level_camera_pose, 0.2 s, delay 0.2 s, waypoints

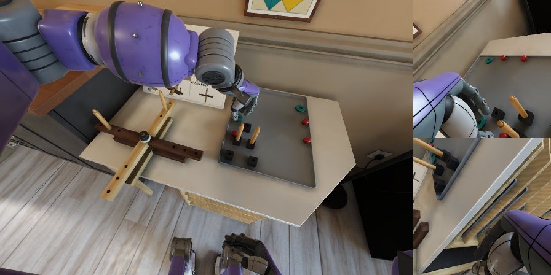R 59 481 -20, -93 15 35, 35 66 66, 4, tips 15 37 125, 21 56 125, 4 56 125, -12 57 122. L 104 332 310, 0 100 0, -78 -1 -63, 24, tips 15 -27 124, 24 -66 126, 6 -66 125, -10 -41 66. Base. Head 7 56. Camera 493, 0 83 56, 100 0 0
R515620245407515535535566566004t500500500i500500500m500500500r500500500 L526583328500600500422499437024t500500500i500500500m500500500r500500500 B500500500 E500500

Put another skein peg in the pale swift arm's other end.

R515620245407515534535566566004t501501499 L529586326500600500422500437024t500499500
